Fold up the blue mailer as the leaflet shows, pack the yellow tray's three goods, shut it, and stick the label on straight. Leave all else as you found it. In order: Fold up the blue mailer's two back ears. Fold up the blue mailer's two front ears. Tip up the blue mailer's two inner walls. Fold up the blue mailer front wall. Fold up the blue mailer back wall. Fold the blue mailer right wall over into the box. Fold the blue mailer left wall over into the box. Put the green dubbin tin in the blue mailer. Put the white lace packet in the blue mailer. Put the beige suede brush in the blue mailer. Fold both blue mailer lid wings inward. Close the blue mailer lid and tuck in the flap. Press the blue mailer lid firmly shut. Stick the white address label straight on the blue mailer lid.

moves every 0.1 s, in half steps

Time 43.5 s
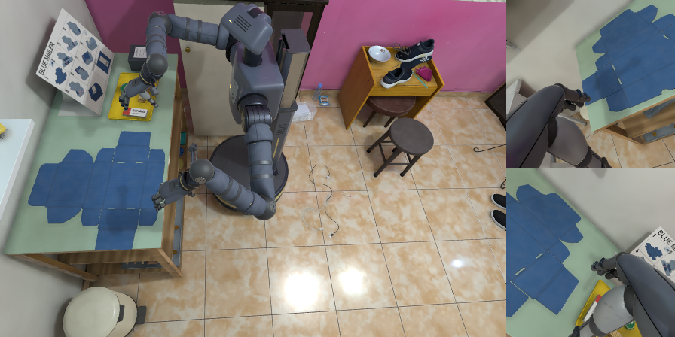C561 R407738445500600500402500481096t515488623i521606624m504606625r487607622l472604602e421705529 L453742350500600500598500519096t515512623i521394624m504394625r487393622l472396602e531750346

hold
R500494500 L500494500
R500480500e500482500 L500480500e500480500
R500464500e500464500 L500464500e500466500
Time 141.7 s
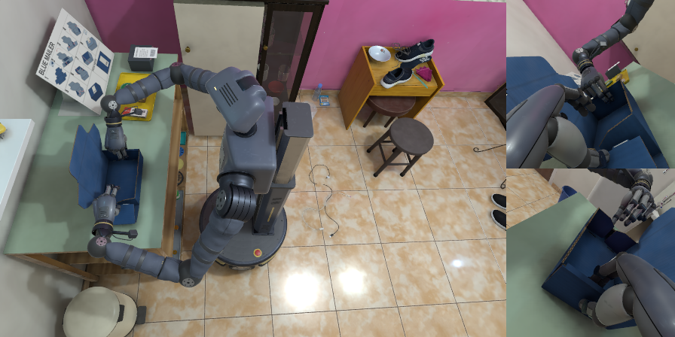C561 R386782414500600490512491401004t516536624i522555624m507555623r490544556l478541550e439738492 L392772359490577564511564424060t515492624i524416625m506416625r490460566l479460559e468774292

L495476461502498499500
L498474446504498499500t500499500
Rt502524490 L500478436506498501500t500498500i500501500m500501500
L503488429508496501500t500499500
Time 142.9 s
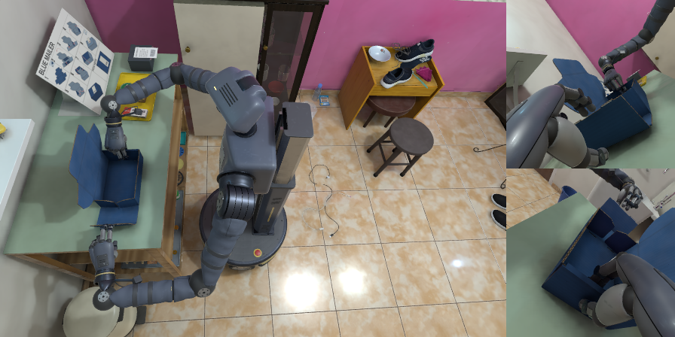C561 R386782414500600490512491401004t516536624i522555624m507555623r490544556l478541550e439738492 L394776324481562576515578440057t515489624i524417625m506417625r490460566l479460559e480773284

L498502501
L497506500
L494524502497504500500
L491540507496506498500t500501500i500499500m500499500
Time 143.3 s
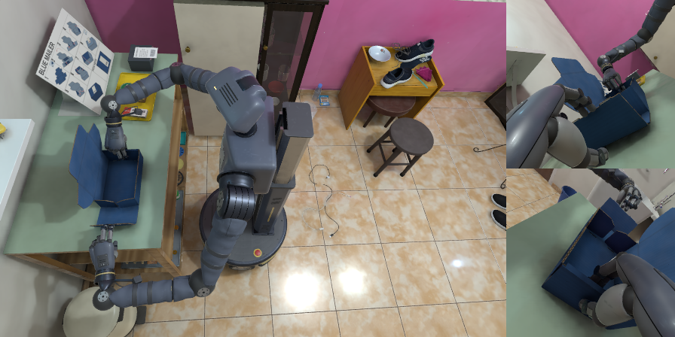C561 R386782414500600490512491401004t516536624i522555624m507555623r490544556l478541550e439738492 L394778324482563575514578439057t515489624i524417625m506417625r490460566l479460559e479773284

L491532520503504500500
L493518536510502503500t500503500i500497500m500497500
L495512545511500501500
L495508545508500501500
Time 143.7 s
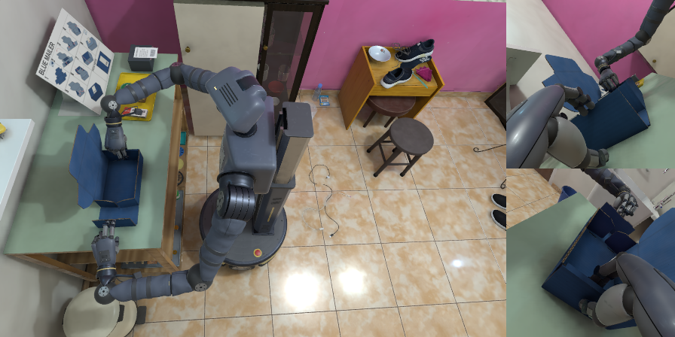C561 R386782414500600490512491401004t516536624i522555624m507555623r490544556l478541550e439738492 L393782330483559579512581443063t515491624i524411625m506415625r490460566l479460559e477777289

L494504541
L494504538t501502500m500499500
L495502532493500498500i500501501
L495502527488500497500t500501500i500501501
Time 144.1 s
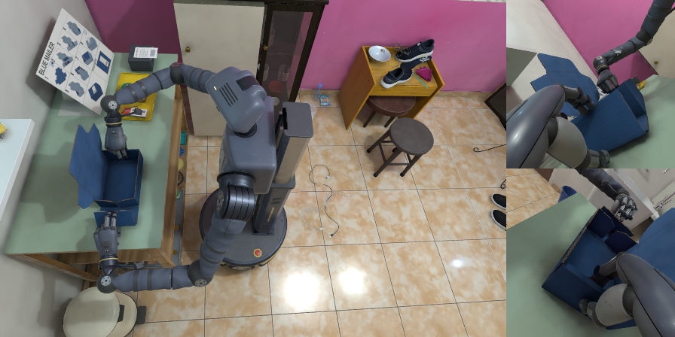C561 R386782414500600490512491401004t516536624i522555624m507555623r490544556l478541550e439738492 L392783339483559579512581443065t515493624i524413625m506414625r490460566l479460559e477779293

L495502517m500499500e501494492
L497502505
hold
hold
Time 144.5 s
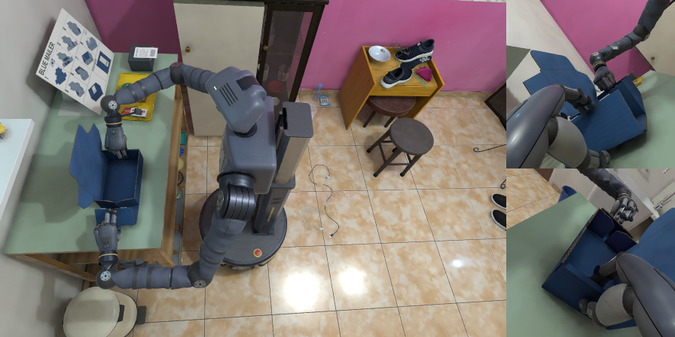C561 R386782414500600490512491401004t516536624i522555624m507555623r490544556l478541550e439738492 L392783341483562577513579440065t515493624i524413626m506413625r490460566l479460559e477778291

Li500501499
Lt500497500i500502499m500503500
L498506497504500499500i500503500
L499512493510502503500t500494500i500502500
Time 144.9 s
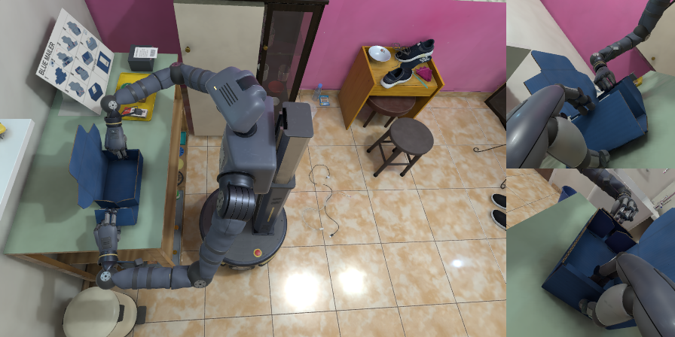C561 R386782414500600490512491401004t516536624i522555624m507555623r490544556l478541550e439738492 L392783340483561578513580441062t515492624i524414625m506415625r490460566l479460559e477778292

L501514492512502503500t501480498i499509500m500509499r500499498l500500498
L499512493511502501500t502468494i499516499m500515497r500500497
L498508504t502470493i499516499m500515497r500500497l501500497
L496504514497502500500t502479496i499515499m500505499r500500497
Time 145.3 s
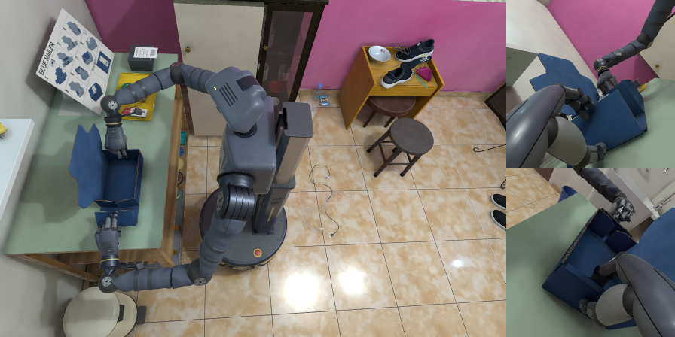C561 R386782414500600491512491401004t516536624i522555624m507555623r490544556l478541550e439738492 L392785339483554582511584447047t515482624i524413626m506429623r490460563l479460557e476779294

L497502515t501487498i499512499m500496501r500500497l501499498
R500516503 L497498515t501491499i500510500m500492502l500500498
L497494515t501493499i500508499r499500500l501500500
L496488514503500500500t501498500i500506500m500495501r500500502l500500502
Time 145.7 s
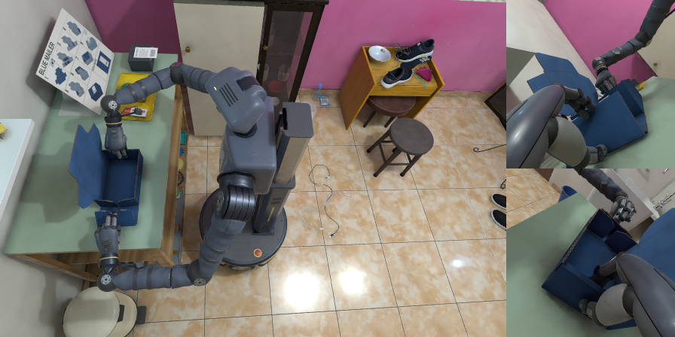C561 R386782414500600491512491401004t516536624i522555624m507555623r490544556l478541550e439738492 L392784340484556581511583445051t514486624i523416626m506423624r490460561l479460555e476779293

L497480515t501501500i501504500m500496501r500500504l500500503
L496474521t501501500i501502500m500496501r500500504l500500503
L497470528499502498500r500500502
L495472532496500498500t502494500i500499500m500499500r500500502
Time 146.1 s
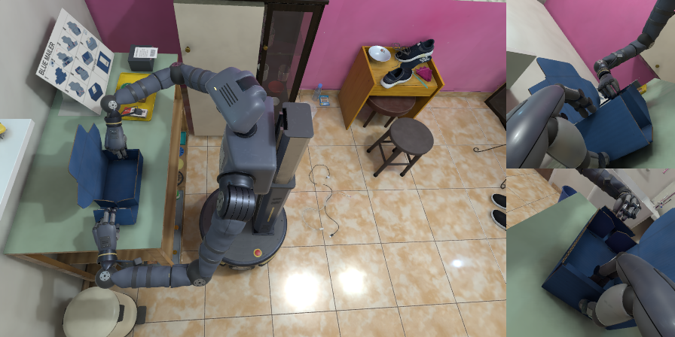C561 R386782414500600491512491401004t516536624i522555624m507555623r490544556l478541550e439738492 L392778342484557581511582444062t513496624i524420625m506419625r490460565l479460558e476778293

L497484525497500500500i500502500m500502500r500500501l500501501
L498496517t503482500i499506500m500506499r500500499l500500499
Lt503474499i499510499m500510498r500500497l500500497
R500516497 Lt504469497i499511498m500511497l501500497
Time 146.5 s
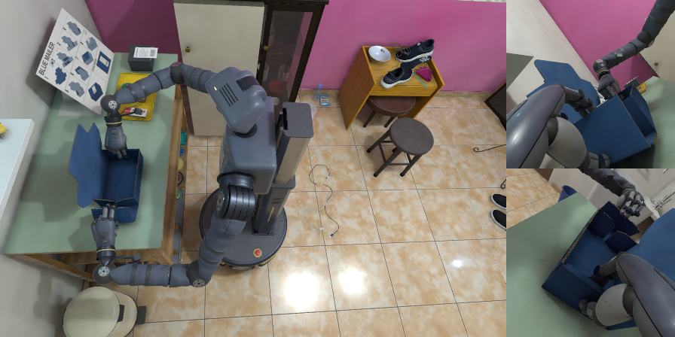C561 R386782414500600491512491401004t516536624i522555624m507555623r490544556l478541550e440738493 L392775344484559579512580442061t513497624i524422625m506420625r490460565l479460558e475778292

Lt504472498i499508499m500509498r500500497l501499498
Lt503483499i500503500m500500501r500500497l501499498
Lt503492500i500499501m500495502l500500498
Li500503500m500500501r500500497l500500498
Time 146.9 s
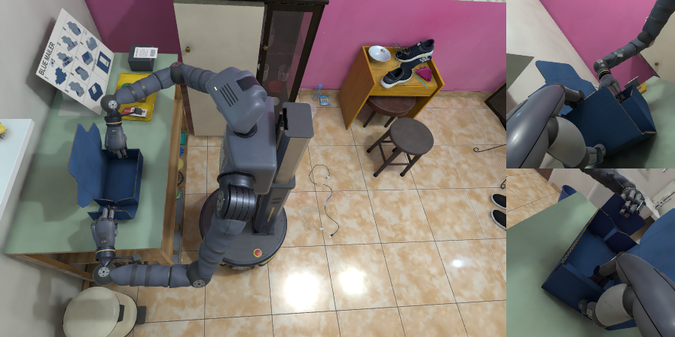C561 R386782414500600491512491401004t516535624i522555624m507554623r490544556l478541550e440738493 L392775343484559579512580442042t513484624i523426625m506427624r490460561l479460555e475778292

Lm500501500l500500498
Lt503496500i500503500r500499498
Lr500498500
Lt503496500m500499500l500500501
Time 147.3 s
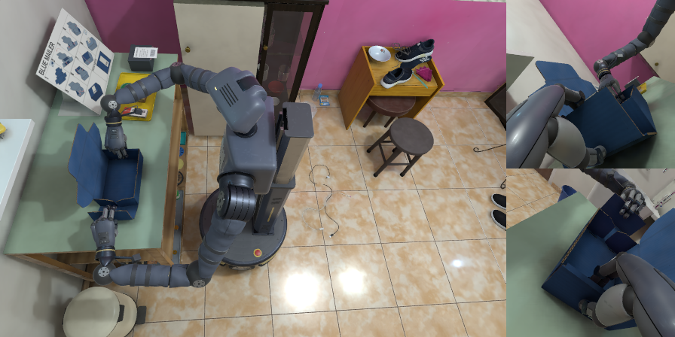C561 R386782414500600491512491401004t516535624i522555624m507554623r490544556l478541550e440738493 L392775343484559579512581442043t513486624i523427625m506428624r490459559l479460553e475778292

Lt503496501i501500500m500499501r500500502l500500502
Lt503496501r500500503l500501503
Lt503496501m500499501
Lr499500502l500501502
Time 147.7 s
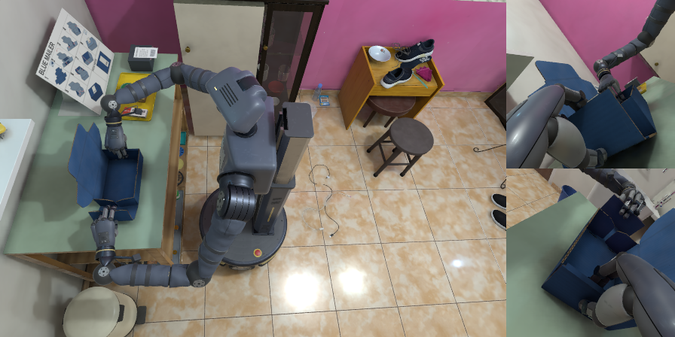C561 R386782414500600491512491401004t516535624i522555624m507554623r490544556l478541550e440738493 L392775343484559579512580442047t512489624i524427625m506427625r491459562l478460556e475778292

Lt503494500i499500500r499501502
Lr500501502l501500502
hold
L498506514t503495500i500498500m500498500r500500501
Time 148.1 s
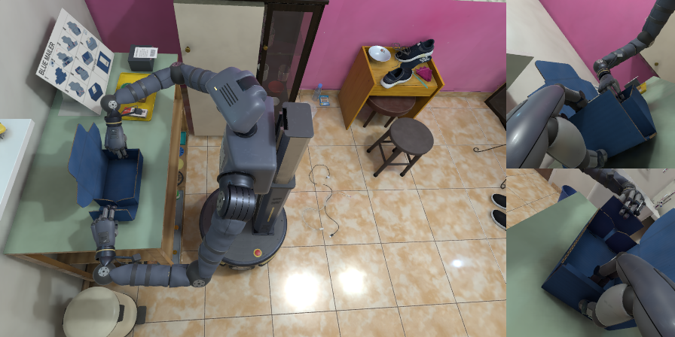C561 R386782414500600491512491401004t516535624i522555624m507554623r490544556l478541550e440738493 L392775344484559579512580442049t512491624i523427625m506427625r490460564l479461558e475778292

Li500496500m500496500r500500501l500500501
L497504512t503502501i500488500m500488500r500500502l500500502
L497502512502504499500t503496501i500494500m500494500
Lt504503501i500489500m500489500l500500501
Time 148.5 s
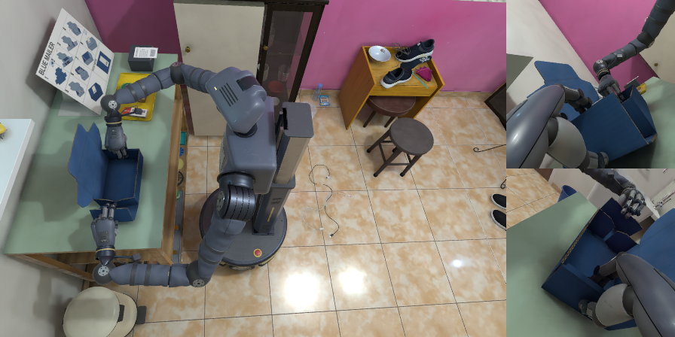C561 R386782414500600491512491401004t516535624i522555624m507554623r490544556l478541550e440738493 L392775344485560579511580441063t512495624i523417625m506418626r490460566l479461560e475777292

L496500508t504498501i500496500m500496500
L497494512t505504501i500491500m500491500
L496486518t505500501i500496500m500496500
L497478525503504500500t505503500i500493500m500492500
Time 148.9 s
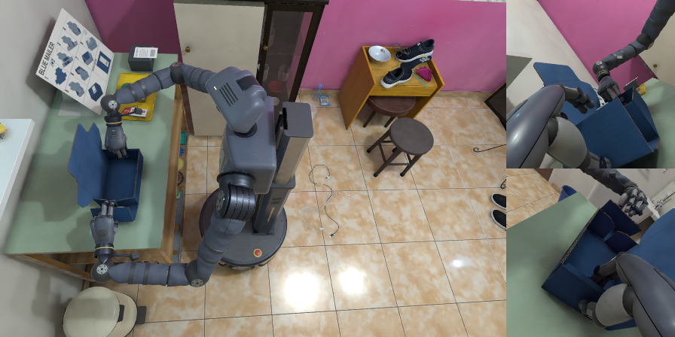C561 R386782414500600491512491401004t516535624i522555624m507554623r490544556l478541550e440738493 L391773346485560579511580441079t513503624i524409626m506409626r490460566l479461560e474777292

L497474528t506500501i500495500
L496474534504504499500t506501501i500494500m500494500
L497476538506506498500i500496500m500496500
L497488541507506499500t506496502i500496500m500495500
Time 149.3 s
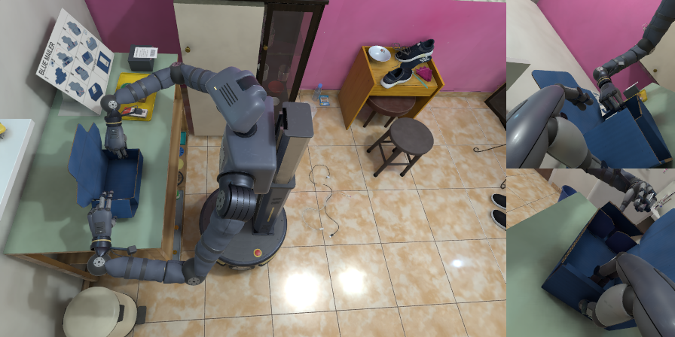C561 R386782414500600491512491401004t516535624i522555624m507554623r490544556l478541550e440738493 L391766351488559580509581442096t513514622i524402626m507403626r490460566l479461560e471776294

L497500541507506499500t507492503i500497500
L496512544510506500500t507487505
R502516496 L496520549514506499500t506488505i500502500m500502500
L497530551516506498500t503480508i500504501l500500499
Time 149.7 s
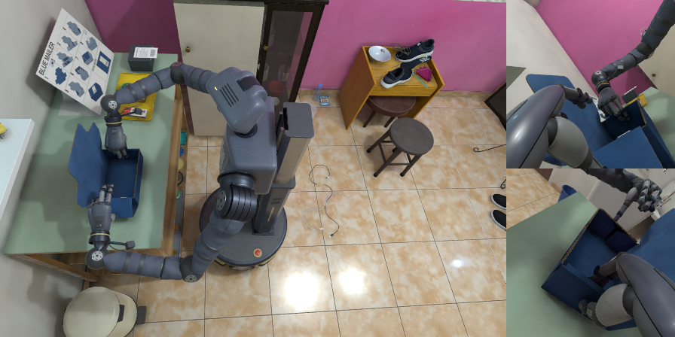C561 R386782415500600491512491401004t515534624i522554624m507554623r490543555l478541550e440738493 L391765356490558581506582443096t514529614i524400626m507400626r490460566l479461560e468777297

R501516494i499493497 L497538548517506499500t502476511m500503500r500500498l500500498
L498536542
Lr500500498
Lt503479508i500501500m500501500r500500498l501500499
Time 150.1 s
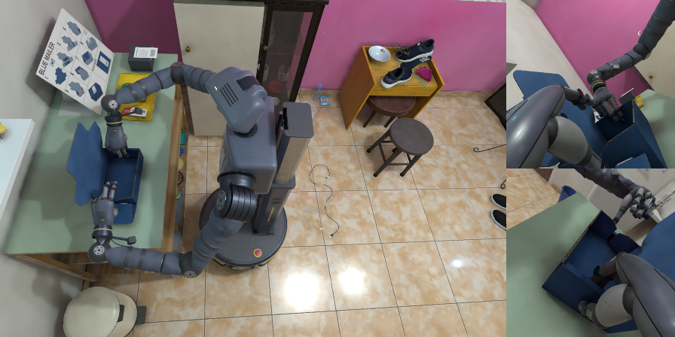C561 R386782415500600490512491401004t516534624i522553623m506553622r490544556l478541550e440738493 L391769362492555583505583445093t514511623i524403626m507403626r490460564l478461558e468779301

L497502502t501489503i500504500m500504500l501499499
R501514494 L499500496t500492502m500505500r500499498l500499498
Lt500492502i500503500
Lt500494501i500502500m500503500r500499498l500500498
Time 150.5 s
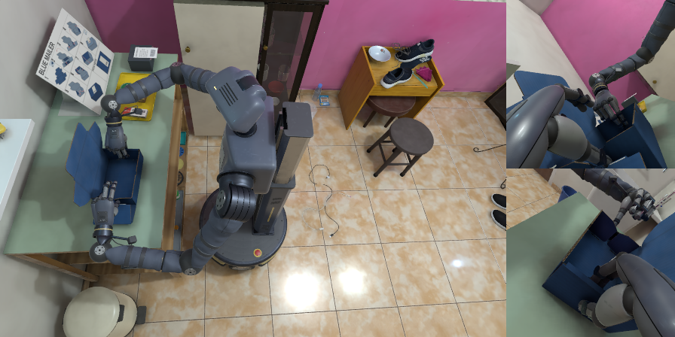C561 R386782414500600491512491401004t516534624i522554624m507553623r490544556l478541550e440738493 L390769362492552585505586448078t515499626i524407627m506407626r490459562l479460556e468780302

Lt501508498i500494499m500495500r500501503l501501503
Lt501511496i500494499l501502503
Lt501512495
Lt501509496r500500502l500500502
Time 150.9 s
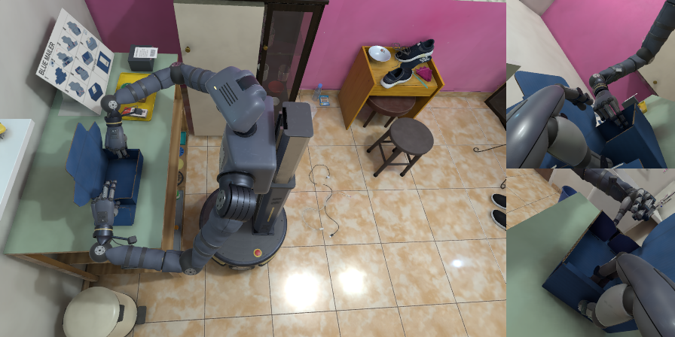C561 R386782414500600491512491401004t516534624i522554624m506553623r490544556l478541550e440738492 L391769362492551585505586449085t515503625i524403626m507403626r490460564l479461558e468780302

hold
hold
L489492480489496499500t501501500e495484474
L481482464478492497500t501494501i500504500m500503500
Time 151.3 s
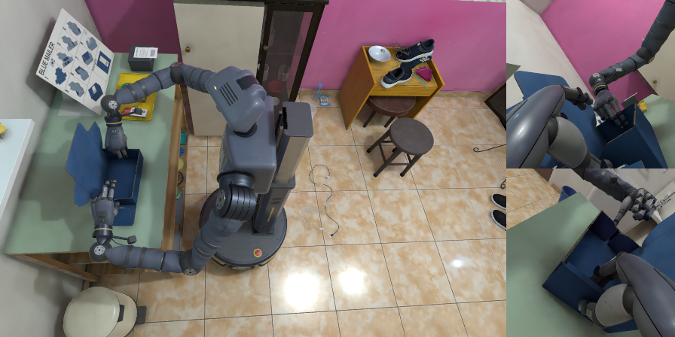C561 R386782414500600490512491401004t516534624i522554624m507553623r490544556l478541550e439738492 L390768361492554584505584446087t515504623i524402626m507402626r490460566l479461560e467778300

L482476455469496496500t500493501m500504500
L489478457463502496500t499493501i500508500m500508500
L496480460462504497500t500494501i500510500m500511500
R500514500 L497484461461506495500t500491500i500511500m500512500
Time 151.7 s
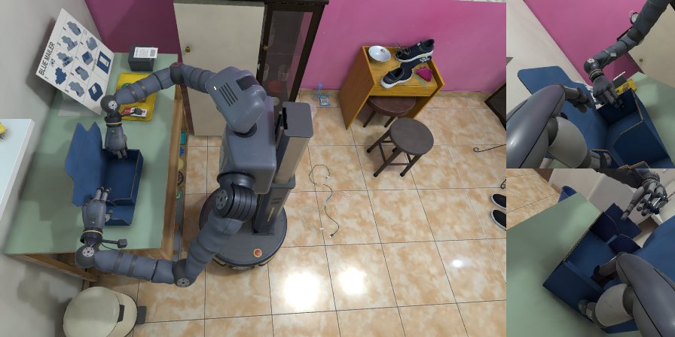C561 R386782414500600490512490401004t516535624i522554624m507553623r490544556l478541550e439738492 L388764351493574567507567426070t515496625i524411626m506411626r490460566l479461560e463769290

L499492460462506497500t500489500i500510500m500510500
L499498457465506497500t500493500i500502500m500502499r500500499l500500499
L501500456465504497500t500499500i500502500m500503500r499500500l500500499
L499502457465504497500t500494500i500509500m500510500l500499500
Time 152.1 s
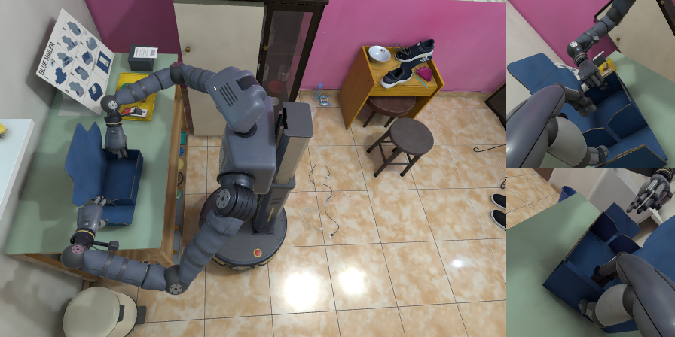C561 R386782414500600490512490401004t516535624i522554624m507553623r490544556l478541550e439738492 L388763341497590544506544410053t515487625i524418626m506419625r490460565l479461559e459759284

L499504457468504498500t500490500i500512500m500512500r500500501l500500501
L499504460470504498500t500489500i500511500m500506500
L499502473480502498500t500496500m500505500
L500502490t500496500
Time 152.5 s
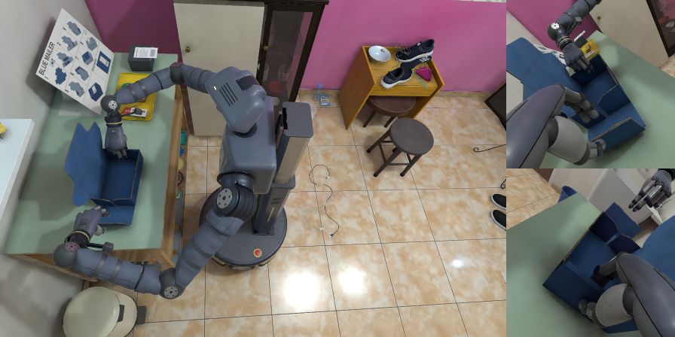C561 R386782414500600490512490401004t516535624i522555624m507553623r490544556l478541550e440738492 L389764333499597525504525403033t515477625i524430626m506429625r490460566l478461560e457753280

Lt500496499i500503499m500504499r500500499l500500499
Lt500498500i500500499m500501500
L496506501t500496500i500502500m500503500
L492526509496502501500t500495499i500502500m500502499
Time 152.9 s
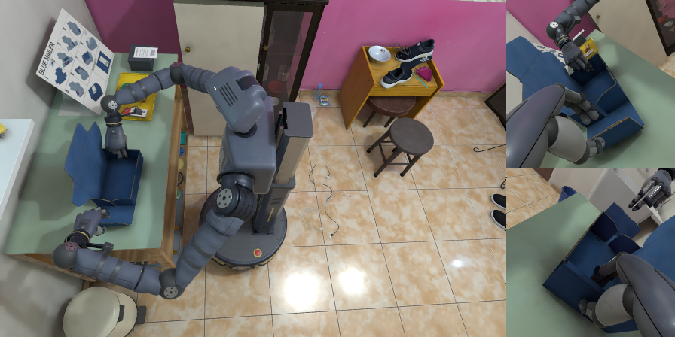C561 R386782414500600490512490401004t516535624i522555624m507553623r490544556l478541550e440738492 L389765332499597524504524403026t515474624i524433625m506433625r490460566l478461559e457753280

L490546516493502501500t500497500i500502500m500503500r500500501
L491546515t500496499m500502499r500500501
L495538509498500501500t501489498i499505499m500506499r500499498l501499498
L498532507t499500500i500499500m500501500r499500500l501500500
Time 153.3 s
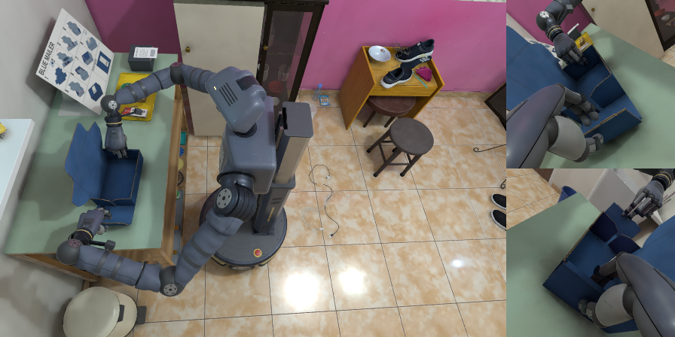C561 R386782414500600490512490401004t516535624i522555624m507553623r490544556l478541550e440738492 L388773335499598521503521402016t516467623i523436625m506437624r490460566l478461559e457756283

L499530506t500491498i500505499m500505499r500500499l500500499
L497518502t499504501i501501501m500499501r500500501l500500501
Lt500497499i500502500m500502500
L498502501t501489496i499505498m499506498r500500498l500500498
